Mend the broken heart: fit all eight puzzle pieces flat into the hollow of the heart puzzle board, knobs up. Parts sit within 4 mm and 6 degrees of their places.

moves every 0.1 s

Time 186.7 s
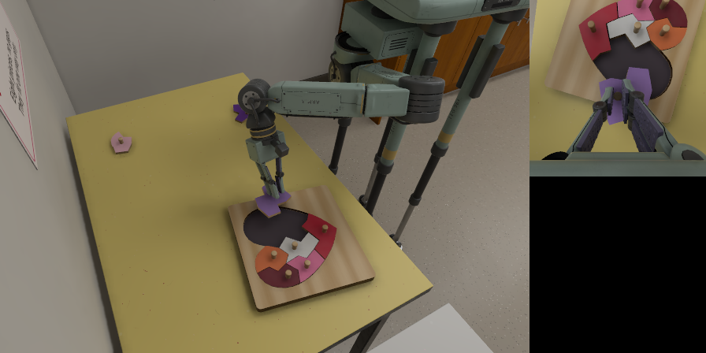C547 R514681402526591468421500438012e589618415

R528511471500469500500e508500502
R521510478499477500500
R512508487499487500500
R505505495500494500500
hold
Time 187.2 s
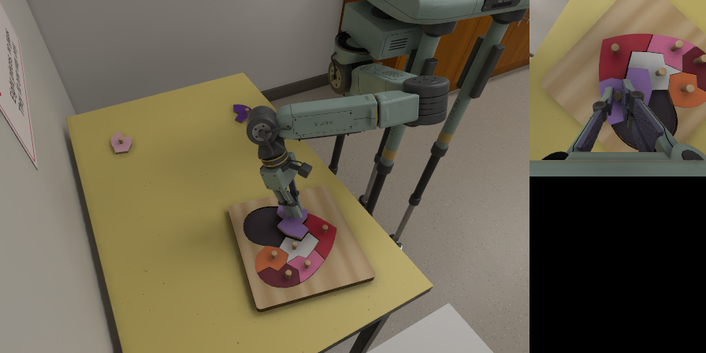C547 R524685392535591479449500414012e592619415

hold
hold
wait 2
R500501500
R500502500
R500503500
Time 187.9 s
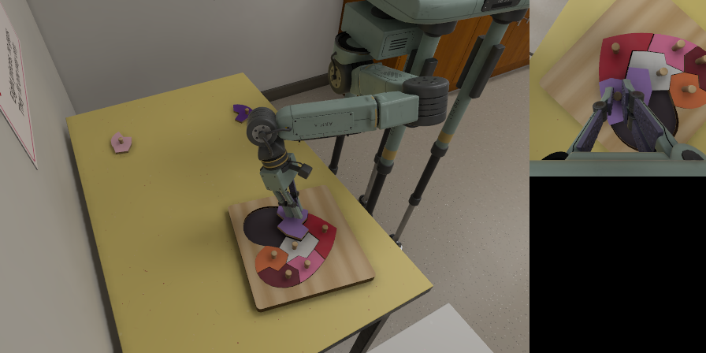C547 R524686392535591479449500414012e591619415

R500503500
R500504500
R500504500
R500504500
R500503500
